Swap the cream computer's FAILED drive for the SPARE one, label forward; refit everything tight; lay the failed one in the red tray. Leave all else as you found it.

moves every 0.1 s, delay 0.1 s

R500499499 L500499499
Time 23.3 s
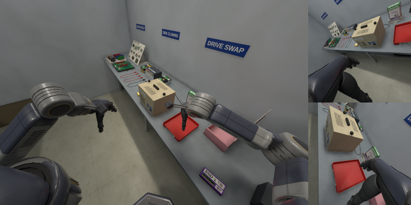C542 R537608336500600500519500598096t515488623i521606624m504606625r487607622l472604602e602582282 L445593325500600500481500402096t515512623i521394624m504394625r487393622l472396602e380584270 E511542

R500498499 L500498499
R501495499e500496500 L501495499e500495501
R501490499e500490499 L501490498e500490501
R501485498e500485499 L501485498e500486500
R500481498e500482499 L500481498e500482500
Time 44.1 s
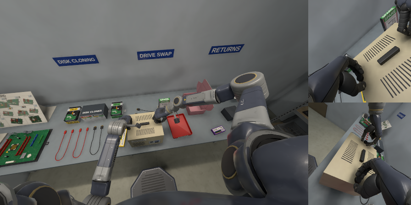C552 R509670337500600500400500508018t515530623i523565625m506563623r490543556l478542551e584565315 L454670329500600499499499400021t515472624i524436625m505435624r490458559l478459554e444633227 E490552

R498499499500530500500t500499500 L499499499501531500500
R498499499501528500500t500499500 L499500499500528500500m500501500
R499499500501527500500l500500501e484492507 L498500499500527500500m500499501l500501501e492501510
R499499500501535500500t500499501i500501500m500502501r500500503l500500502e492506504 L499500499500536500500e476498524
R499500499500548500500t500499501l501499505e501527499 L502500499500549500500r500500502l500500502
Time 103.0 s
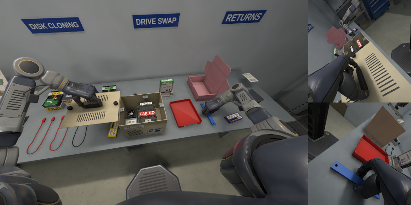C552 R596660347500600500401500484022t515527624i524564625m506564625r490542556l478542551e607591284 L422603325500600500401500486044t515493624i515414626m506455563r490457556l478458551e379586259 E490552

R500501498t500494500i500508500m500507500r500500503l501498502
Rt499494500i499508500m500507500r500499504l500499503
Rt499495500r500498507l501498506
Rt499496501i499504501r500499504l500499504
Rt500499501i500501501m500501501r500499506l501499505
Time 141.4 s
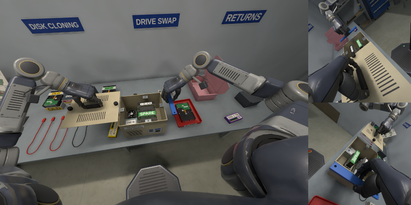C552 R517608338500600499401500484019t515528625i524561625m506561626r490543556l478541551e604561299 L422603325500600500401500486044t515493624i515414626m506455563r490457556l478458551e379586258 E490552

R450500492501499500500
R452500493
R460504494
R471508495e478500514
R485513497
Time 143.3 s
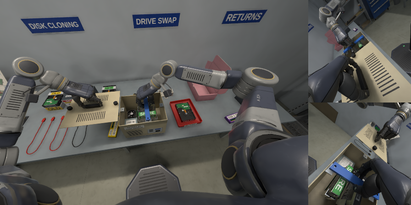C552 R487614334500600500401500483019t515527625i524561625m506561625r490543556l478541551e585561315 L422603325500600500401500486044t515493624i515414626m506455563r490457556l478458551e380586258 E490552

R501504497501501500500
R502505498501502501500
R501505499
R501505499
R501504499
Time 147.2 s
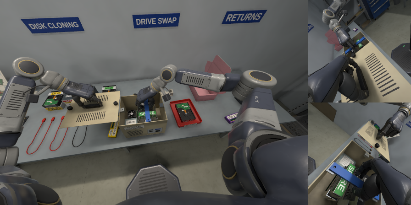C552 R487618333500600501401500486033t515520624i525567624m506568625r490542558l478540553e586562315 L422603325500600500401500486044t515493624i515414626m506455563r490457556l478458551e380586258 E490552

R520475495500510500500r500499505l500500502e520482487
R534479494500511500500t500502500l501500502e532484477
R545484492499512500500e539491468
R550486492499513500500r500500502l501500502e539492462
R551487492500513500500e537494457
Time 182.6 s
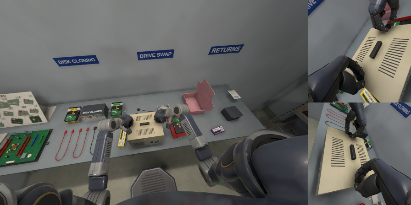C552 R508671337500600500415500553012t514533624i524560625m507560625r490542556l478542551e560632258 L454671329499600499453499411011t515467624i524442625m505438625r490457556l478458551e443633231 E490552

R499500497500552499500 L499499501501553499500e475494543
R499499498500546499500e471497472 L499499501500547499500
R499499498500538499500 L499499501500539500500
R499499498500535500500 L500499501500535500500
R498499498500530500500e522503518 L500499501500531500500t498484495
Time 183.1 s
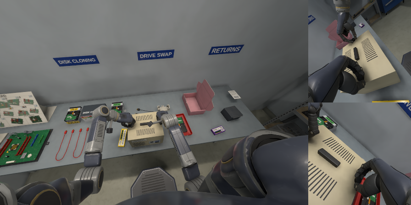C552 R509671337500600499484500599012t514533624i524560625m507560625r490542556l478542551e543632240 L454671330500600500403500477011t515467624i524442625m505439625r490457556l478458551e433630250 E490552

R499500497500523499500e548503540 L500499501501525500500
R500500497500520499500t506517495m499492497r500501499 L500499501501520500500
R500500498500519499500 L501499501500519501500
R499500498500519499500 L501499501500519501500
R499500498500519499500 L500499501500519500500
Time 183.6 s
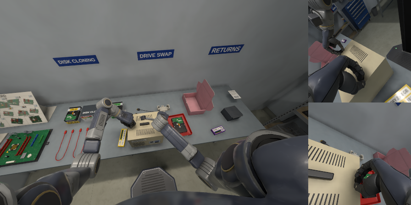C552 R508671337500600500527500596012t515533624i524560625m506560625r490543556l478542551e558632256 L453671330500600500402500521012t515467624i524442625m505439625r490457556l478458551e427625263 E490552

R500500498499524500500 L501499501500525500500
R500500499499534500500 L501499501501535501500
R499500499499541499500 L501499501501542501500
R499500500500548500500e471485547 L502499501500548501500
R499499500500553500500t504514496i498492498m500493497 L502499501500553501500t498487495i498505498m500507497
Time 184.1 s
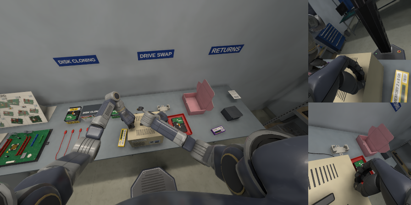C552 R508671337500600500578500563012t516533624i524560626m506560625r490543556l478542551e555629275 L454671330500600501433500574011t515467624i524442625m505439625r490457556l478458551e426617276 E490552

R499499499499538500500t502506498i499497499m500497499 L502499501500539500500t499494498i499502499m500503499
R499499499499515500500t500499500i500501500m500501500 L502499500500516500500t500501500i500499500m500499500
R500499499499503500500t500498500i500501500m500501500 Lt500503501i500499500m500499500
Rt500497500i500503500m500502500 Lt499504500i500498499m500497499
Rt500496500i500504500m500503500 Lt499504500i500497500m500496500
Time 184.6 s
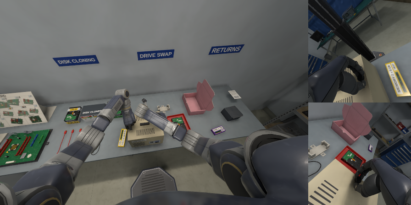C552 R508670337500600500597500522016t515532624i524563626m506562626r490543556l478542551e545624286 L454670330501600500471500596016t516469624i524439625m505437625r490457556l478458551e430610285 E490552

Rt500496500i500504499m500504499r500499504l500499503 Lm500497500
Rm500504499r500499503 Li500498500m500499500
Ri499501500m500502500r500498507l501498506
Rr500499504l500499503
R500499499500498500500 L500499499500499500500
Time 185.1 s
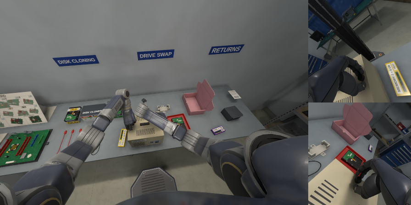C552 R508670337500600500597500523024t515528624i524567625m506567625r490541561l478540555e545624286 L454670330500600501471500596022t515472624i524436625m505434625r490457556l478458551e430610285 E490552

R501500499500480500500r500500502l500500502 L500500499500480500500i500498500r500502504l500501503
R502500499500457500500r500500502e529511477 L500500498500457500500t500501500
R501500498500450500500r500500502 L500499497500449500500r500501503
R500500497501453500500r500500502l501500502 L500499497500452500500r500500502l500500502
R498500497501456501500i501496499r500500502 L500500498500457500500r500500503
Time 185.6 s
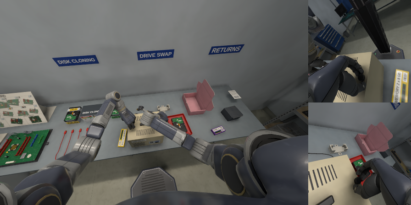C552 R509671337501600499568500573026t515528624i523571626m506567625r490541564l478540558e554628276 L454670330500600500422500563023t515473624i524434625m505434625r490459559l478459554e427616276 E490552

R496500498500460501500i501493498 L499500499500462500500m501499500r500500503l500500502
R493500498500463501500i501491498e485508444 L498500500500465500500r500500503
R490500498500464501500i502489498 L497500499500466500500l500500502
R488499497501464501500t500501500i503493499m500499500 L497500498500467499500i500499501r500500502
R487499496501463502500t500508498i503492498m500496498r500500499l500500499 L498500497501467499500l500500502
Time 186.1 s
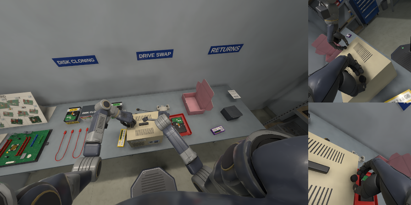C552 R510671337502600499506501600027t515527624i520572626m506567625r490541566l479540559e550633248 L453670330499600500400499496026t514474624i524434625m506433625r490459563l478459556e427627259 E490552

R486499495500463503500t501514496i503490497m500493497r500500497l500500497 L498500497501467500500t502498500r500501501
R485499493499461503500t501515495i503489497m500493497 L499500497500465500500t502497500r500501501
R484500492499454503500t501510497r500500497l501501497 L500500497500459500500t503496500l501501501
R497500497499450501500t500488503i501499501m500506502r500500502l501499502 L501500497500453500500t503496500
R499500497499450502500t502486504i501499501m500508503r500500502e542497544 L503500498500452500500t502497500l501501501
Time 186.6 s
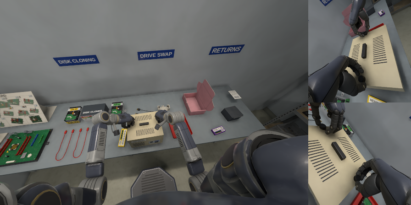C552 R509670337502600501437500578010t513537621i523567625m506559622r490541562l479540556e548633244 L454670330500600500427500431025t515473625i524433626m506433625r490460565l478460558e439633241 E490552

R499500497499453502500t502485504i501499501m501509504 L503500499500455501500
R502501498499456500500t500495501m501505502r500500502l500500502 L502500499500457501500
R500500499499457500500t500501500 L502501499500458500500t500499499
R500500500499459500500 L501501500501459500500t499501500
R500500500499459500500m500499500 L500500499500459501500
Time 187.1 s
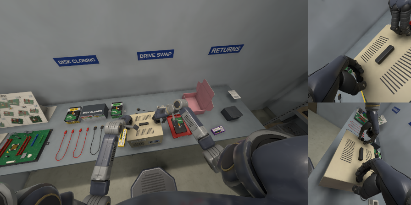C552 R508671337501600501400501503028t515525625i524566626m507569626r490540566l479539560e567628269 L454671330500600500503500400022t516471624i524434626m506433625r490460565l479461559e444633227 E490552

R500500499499457500500 L500500499500457501500t499502500
R500500499499456500500m500499500 L500501500500455500500i499500500
R500500500500452500500m500499500 L500501500500451500500
R499500500500446500500t500502500i500498500m500499500 L499501500500445500500t500499500i499502500r500500501l500500501
R499500500500442500500t500507500i500493500m500494500e467467545 L499500499500442500500t500496500i500505500m500499500
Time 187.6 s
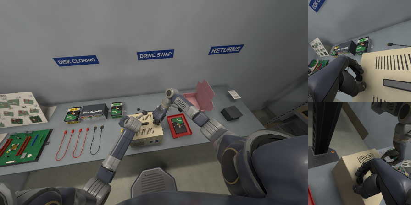C552 R508671337500600500433501426026t515526625i524566626m506568626r490540566l479539560e568615296 L454671330500600501578501437025t515473624i523434625m507432625r490460565l479461559e441633239 E490552

R499500499500442500500 L499500499499441500500
R500499499500457500500t499506499m500494499 L500500499499456500500t501496500i500505500
R500499499500481500500i499498499m500498499 L502500498499480500500t501496500
Rt499508497i499496498m500496498r500500498l500500498 Li500500499
R500499498500500500500t500514495i499493497m500493496r500500497 L501500497t501500500i500502499
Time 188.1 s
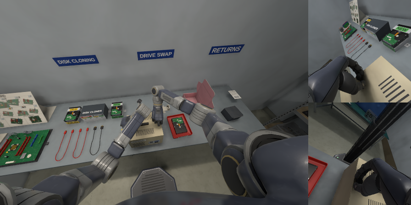C552 R508671337500600500500500400014t516532625i523559625m506563626r490540566l479539560e554603309 L454670329499600501600501506018t515468624i524439626m507431625r490460566l479461560e446627261 E490552

Rl501500497 Lt501495498i499506498m500504499r500500499l500500499
Rt499512496i500497499m499494497r500500497l501501497 Lt501489496i498509498m499507498r500500497l500500497
Rt499512496m499493497r500500497 Lt501486495i498510497m499509497l501500497
R500499497500511500500t499514495i499497499m499491497r500500497l501500498 L501500497500512499500r500500497e492502494
R499499497501535500500r500500497l500500498 L500500497500535499500i499509497r500500497l501499498
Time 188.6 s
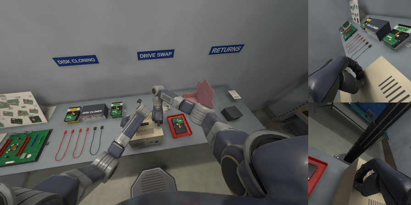C552 R508671337501600500497500400009t517534624i523555624m506563625r490540562l479540556e554603310 L454671329499600501600501503011t516462622i524440625m506432625r490460563l479461557e446627261 E490552

R499499497501552501500t499512496i499498499m500492497l500500498 L500500496499552499500l500500498
R500499498501558501500t498509497m500493497r500500497l500500498e536527464 L501500496499559500500t501489496r500500497l500500498
R500499499500556500500t498508498i500499500l500501498 L500500497500558500500r500500497l500500498
R500499500500551500500t499509497i500498500m500492497r500501498 L500500498500552500500t500489496l500499498
R500499501500547500500t500511496i499497499m500490496 L499500499501548500500i498506498r500499497l500499498
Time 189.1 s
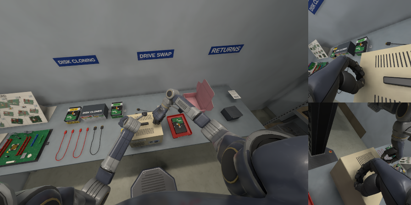C552 R508671337500600500417500445010t516535624i523555624m506564625r490540558l479540552e569615295 L454671329500600499560500420009t516462622i524443625m506433624r491460559l479460554e440633238 E490552

R501499501500544500500t501513496i499496499m499488496r500501499l500501499 L499500500501545499500
R501499501500542499500i499495498r499501499 L498499501501542499500i499503499l500499498
R501499502501541499500m499487495l500501499e488519455 L498499502501542500500t500489496r499499499
R502500502501542499500t500512496i499494497r499501499 L498499502502543500500
R503500502500544499500t499512496m500486495r500501499 L498499503502545500500
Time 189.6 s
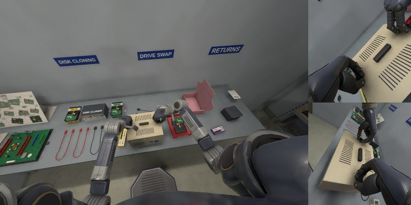C552 R507671337499600500403499523009t517536624i523556624m506565626r490542557l478542551e568628269 L454671329500600499483499401008t517463623i523445624m505435624r490459557l478459551e444633228 E490552

R503500502500547499500 L498499503501547500500t497488496m501504499r500499499
R504500502500551498500 L498499504501552499500i500501500
R505500501500552498500 L498498505501553499500t494489496r500499499
R506500501500545498500i498493498m498488495e474498475 L498498505502545499500t497490497i499504499m500504499
R506500501500537498500 L499498506502536500500t495491497
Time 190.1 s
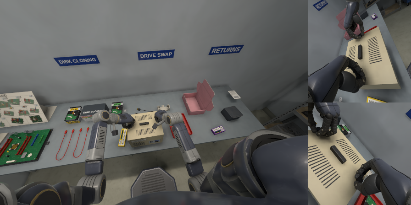C552 R507670337498600500459500591009t517537624i524556624m507565626r490542556l478542551e548633244 L454671329500600499411499454002t522459622i523446624m507438623r490458556l478459551e437632244 E490552

R506500501500533498500 L500498506502533500500
R507501499499531498500i498492497m499485494 L500498505502532500500t493491497i499506498m499503499
R508501499499529498500e541500541 L500498505501529500500
R508501499499528498500 L501498506501528500500m500503499
R508501499499528498500 L502498505502528499500
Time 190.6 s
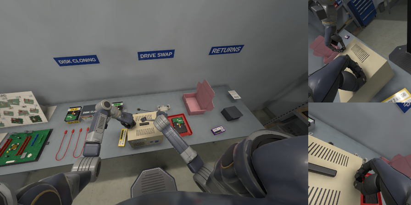C552 R507671338498600500517500599008t518537624i524557625m506564626r490542556l478542551e555633251 L454671328499600499401500512000t524457622i523446624m506440623r490457556l478459551e429627260 E490552

R508501498499531498500t496511496 L502498505502530499500
R508501498498538498500 L502498506502537500500
R507500497498544498500t494510496i498492497m500488495 L503499506502543500500t492494498i499506498m500502500
R507500497498550498500 L504499506502549499500t492495499
R507500496498555498500t495510497i499493498m500491496 L505499505502555499500t493496499i499505499m500502500
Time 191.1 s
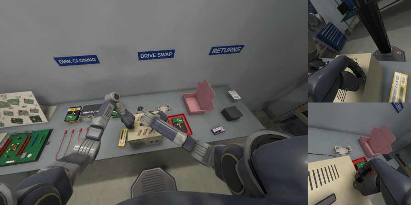C552 R508671338498600502576500565009t519535624i524556625m506562626r490542556l478542551e556629275 L454671328499600499431500572000t525456622i524445625m506439624r490457556l478459551e428618275 E490552

R505499494498541498500t498505498i500498499m500496498 L506499505501541499500t497498499i499503499m500501499
R504499493498518498500t500501500i500502501m500501501e488493513 L507499504501518499500t500501499i499500499m500501499
R504499493498504499500t500500499i500504500m500503500 Lt500503500i499500499m500500499
Rt500498500i500504500m500504500 Lt499505500i499499499m500499499
Rt499498500i500504500m500505500 Lt498506501i499499499m500497499
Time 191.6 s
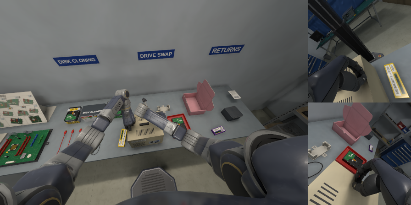C552 R508670338499600501598500522014t521532624i524559625m506563626r490542556l478542551e545624286 L453671329499600499471500596003t527457621i524441625m507437624r490457556l478459551e431610284 E490552

Rt496497500i500507500r500498502l500499501 Lt494511502i499494499m500494500r500502502l500501502
Rt494497499i499508500r500498506l501498505 Lt489515503i499493499m500495501r500502506l500502505
Rt493497499i499505500r500500505l500499504 Lt487516503i499493500m500499502r500500505l500501504
R501500499m500500499r500500503l500499503 Lt486512502r500501503
R500500499500499500500t499500500r500500502l500500502 L500499499500499500500t495503501i500500501r500500502l500500502
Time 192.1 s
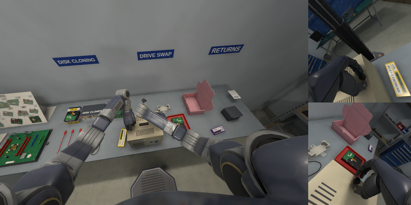C552 R508671337500600500597500523025t515527624i523567625m506567626r490541561l478540555e544624286 L454671330499600500471500596026t517474624i523432625m507432625r490459561l478460555e430610285 E490552

R500499499500482500500r500500502 L499499498501482500500t498499500r500500502
R501500499500458500500r500500502 L500500498501459500500t501497500i501502500r500500502
R501500498500449500500r500500502l500500502e533513467 L500500498500449499500t502497500r500500502l501500502e487521471
R501499496500451500500r500500502 L500500498500451499500r500500502
R501500497500455500500t500501500r500499503l501499503 L500500498500455500500r500500502
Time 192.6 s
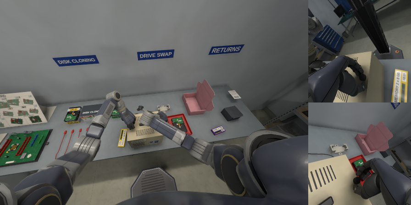C552 R508671337500600499568501573025t515527624i523567625m506567625r490541564l478540557e554628277 L454671330500600500423500564025t514474624i524433625m507434625r490459564l478460558e426616277 E490552

R500500499501462500500t501508498i500497499m500497499r500499500l501499500e508509455 L500500498500462500500t502499500r500500502l500500501
R500500499501468500500t500500501i500501500m501500500r500499501l501499501 L500500499500468500500
R501500499500471500500t500505499i500498500m500497500r500500499l500500499 L500500499500471500500
R500499499500470500500t499496501i500500501m500501501r500500501l500500501 L501499499501471500500
R500499500501469500500 L501499498501469500500l501501501
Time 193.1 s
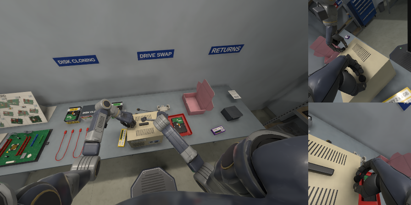C552 R508671337500600499508501600020t515531624i523567625m506565625r490540565l479539559e555633251 L453671330500600500400500502025t515473625i524433625m507434625r490459566l478460559e428626260 E490552

R502499499501468500500i501500500 L500500498500468500500
R503500498501466500500 L501500498500467500500
R503501500500461500500 L502500499500462500500
R503501500500454499500 L502500499500455500500t499500500
R502500500500451500500 L502500499500452501500
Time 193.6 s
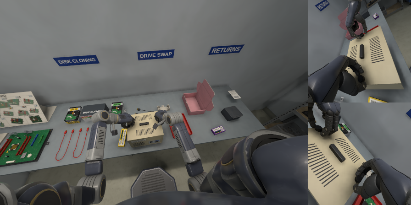C552 R508671337500600500444501583024t515528624i524567625m506566625r490540566l479539559e547633243 L453671330500600500421500438024t515473625i524433625m507434625r490459566l479461560e437632243 E490552

R501499499500452501500 L502500499500453501500
R502500499500454500500i499500500 L503500499500454500500t503498499
R501500499500456500500 L504500498500456500500
R501500499499457500500e529478553 L505500498500459500500t509496499
R502500499499458500500 L502500499500459500500t503499500
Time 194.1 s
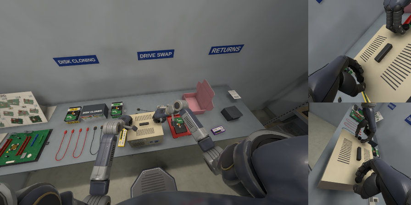C552 R508670338500600501401500510024t515527624i523567625m506566625r490540566l479539559e567629267 L454670329500600500496500400024t515473624i524434625m507434625r490459566l479461560e444633227 E490552

R501500499500458500500 L500500500500457500500t500500501
R500499499500456500500 L499500500500456500500
R500499499500453500500 L499500499500453500500m499500500
R500500499500448500500m501499499 L500501499500447500500
R499500499500444500500t500505500i500495500m501499500e468467546 L500501500500443501500t500494500i500504500
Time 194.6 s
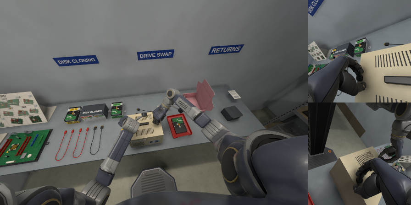C552 R508671337500600500427500431024t515527624i523567625m506567626r490540566l479539559e570615294 L454670329501600500572500431024t514473625i524434625m506433625r490459566l479461560e441633237 E490552

R499499500500442500500 L500501500500441501500
R500499500500449500500 L500500499499448500500t501494500
R500499499500471500500t500504500i500496500 L501500498499470500500t502496500i500504500
Rt500502499i500499499m499498499 Li500502501m501501500
R500499497t501507498i500497499m499495498r500501498l500501498 Lt502495499i499501500m500503499l500500499
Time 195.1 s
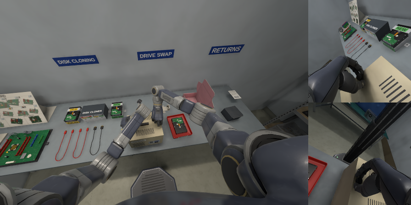C552 R508671337500600500500500400016t515532624i523561625m507566626r490540566l479539559e554603310 L454670329499600501600501505017t514467625i524438625m506432626r490459566l479461560e445627261 E490552

Rt501513495i499495498m499493497r500500497l501500497 Lt502489496i499504498m500507498r500500497l500500498
Rt501516495i499494499m500493498r500500497l501501497 Lt502484494i498507497m499509497l501500497
Rt501516495i499495499r500500497l501501497 Lt501487495m500509497r500500497
Rm500494498r500500497 Li498508498m500509497r500500497l501499497
R500499497500500500500m500493498r500500497l500500498e495504498 Lr500500497
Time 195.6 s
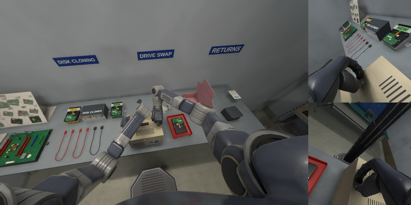C552 R508671337500600500499500400011t516534624i523558624m506563624r490540562l479540556e554602310 L454671329499600501600501505011t516462623i524438625m506433625r490460563l479461557e445627261 E490552

Rr500500497l500500498e494507495 Ll500500498
R500499497500516500500l500500498 L500500498500515499500r500500497l500500498
R500500497500540500500r500501497l500501498 L499500497500539499500
R500500497501555500500e533524472 L499500497500555499500t501487495r500499497l500499498
R500500498501558500500 L500501497500559500500
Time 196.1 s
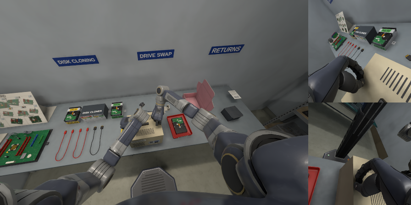C552 R508671337500600500461500408011t516534624i523558624m506562625r490541558l479541553e557608305 L454671329500600500595500468011t516463624i523439625m506435625r490460559l479460554e442630254 E490552

R500500499500555500500r499501499l500501499 L500500498500556500500
R500500500500549500500 L500500499500550500500t500486495r499499498l500499499
R500500500500545500500 L500500500501546500500
R501500500500543500500i499495498r500501499l500500499 L500500501501543500500
R501500500500541500500 L500500501501541500500
